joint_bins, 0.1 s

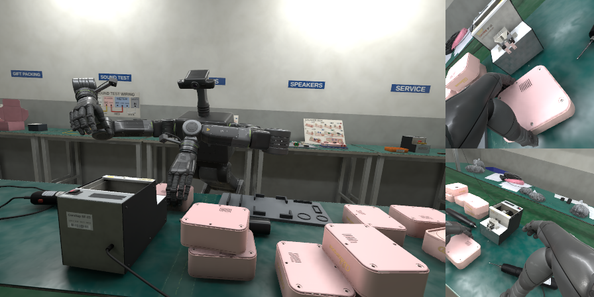R joints 105 43 -53 86 94 -72 23, 630 -139 219, -5 47 -88, 89 42 18, 96, tips 15 -21 118, 21 115 119, 4 115 120, -12 116 116, -28 113 96. L joints 110 35 -86 109 56 -89 82, 590 115 31, 0 0 -100, -99 -16 0, 96, tips 15 9 124, 21 -107 123, 4 -102 125, -13 -102 121, -28 -100 105. Torso joints 100. Base. Camera 1165 436 303, -94 -29 -17, -30 95 5

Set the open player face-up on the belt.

125 128 131 132 130 133 134 255 128 128 128 128 128 128 128 128 128 128 128 128 128 128 128 129 128 130 128 131 127 127 224 128 128 128 128 128 128 128 129 129 128 128 128 128 128 128 128 128 128 128
